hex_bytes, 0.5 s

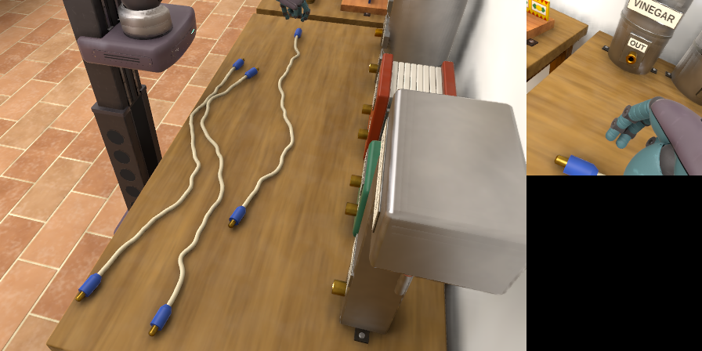R 118 711 1523, 15 95 26, 96 -8 -26, 43, tips 15 17 124, 23 76 125, 6 76 125, -10 40 66, -22 39 59. Base. Camera 803, 0 71 70, 100 0 0

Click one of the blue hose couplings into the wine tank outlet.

83D7C497B7F282F8078D0800800800800800800800800800800800800800800800800800800
